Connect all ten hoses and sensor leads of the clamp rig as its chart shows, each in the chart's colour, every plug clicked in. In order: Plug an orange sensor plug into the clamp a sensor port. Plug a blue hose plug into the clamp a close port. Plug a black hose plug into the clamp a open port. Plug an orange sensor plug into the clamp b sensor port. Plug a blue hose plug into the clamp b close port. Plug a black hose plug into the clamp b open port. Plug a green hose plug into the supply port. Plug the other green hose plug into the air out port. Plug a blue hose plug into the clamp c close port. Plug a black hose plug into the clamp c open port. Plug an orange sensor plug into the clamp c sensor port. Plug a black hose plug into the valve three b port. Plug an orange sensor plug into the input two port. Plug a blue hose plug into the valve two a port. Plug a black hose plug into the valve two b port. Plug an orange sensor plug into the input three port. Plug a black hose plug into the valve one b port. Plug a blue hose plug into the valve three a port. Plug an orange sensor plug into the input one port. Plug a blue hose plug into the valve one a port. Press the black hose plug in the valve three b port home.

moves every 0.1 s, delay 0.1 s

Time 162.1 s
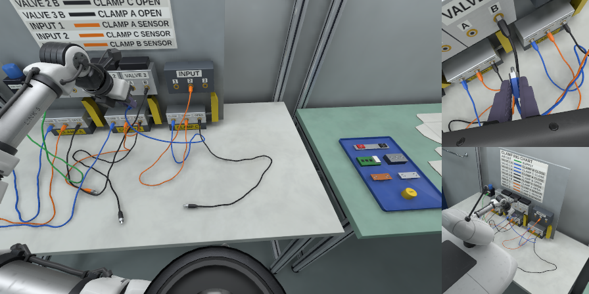C548 R424594382511585552598499480012e408569264 E496548

R437496517501482501500e504492514
R451503525500487501500
R467508531500492501500
R484510530500496501500
R494510523
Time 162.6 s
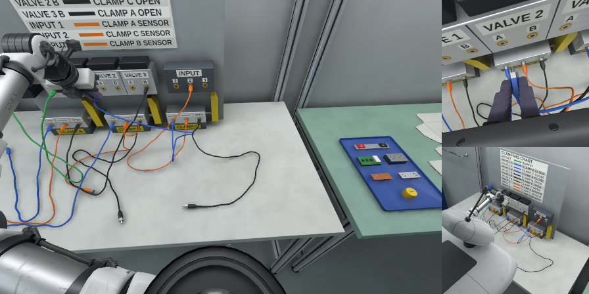C548 R396593391498585553600499505012e411566273 E496548

R500506513
hold
R500501501
hold
hold
hold
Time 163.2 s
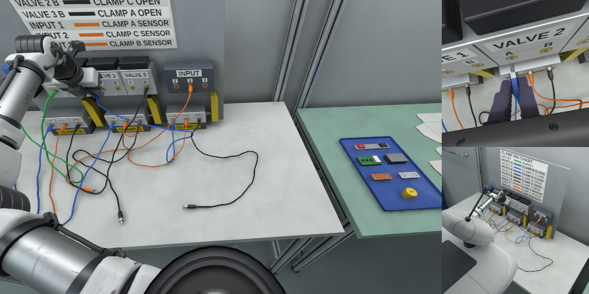C548 R395596397496584554600500507012e412568279 E496548

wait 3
R500500501
R500499504
R501499507
R501499508
R500499507
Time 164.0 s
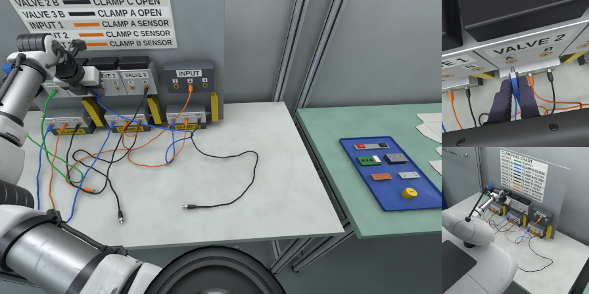C548 R395596399497584554600500507012e413568280 E496548

R499499506
R499500507501500500500
R499501508
R499501510
R499501513e505497508
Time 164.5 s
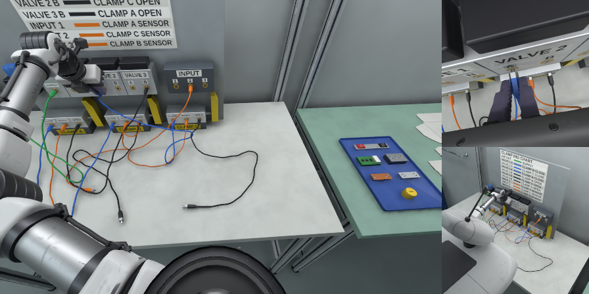C548 R395595402497584553600500506012e414568284 E496548

R499501515503500501500
R499502513
hold
hold
R499501504
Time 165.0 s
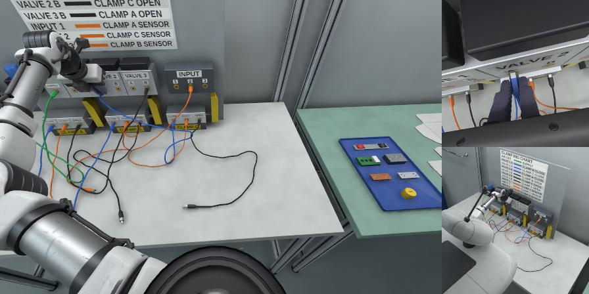C548 R395596404497585553600500506012e415567287 E496548

R500501499
R500501498
hold
hold
R500501499499500500516
hold
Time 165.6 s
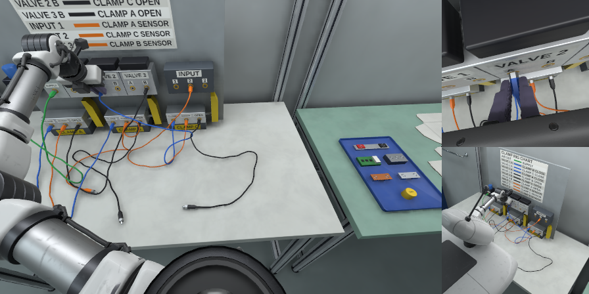C548 R395596402496583556600500506012e414568283 E496548

hold
hold
hold
hold
R501499499
R501494493
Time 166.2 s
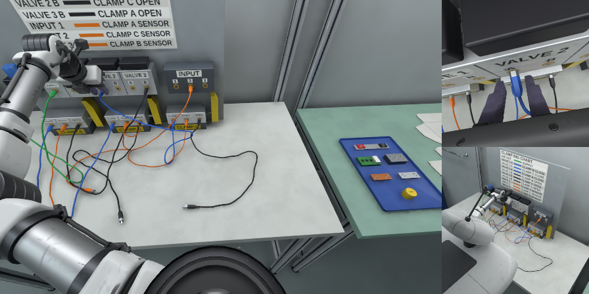C548 R395596402496583555600500506028e414568283 E496548

R502487484
R506481470500497500500
R512481459500494499500e488488458
R524491454500487499500e489485451
R535505453499481499500e492486452
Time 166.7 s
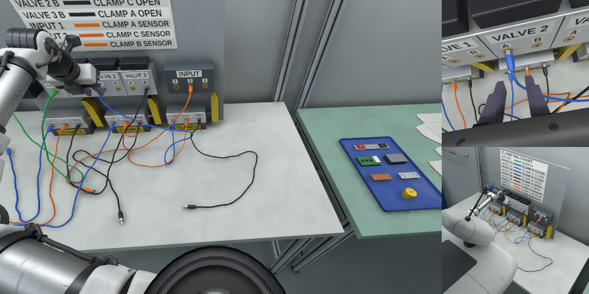C548 R398590389493583555599500512028e411565272 E496548

R543519456499477499500e496487461
R544524460499476499500
R545528462499476499500
R546529462498476499500
R547530463498476499500e502491501
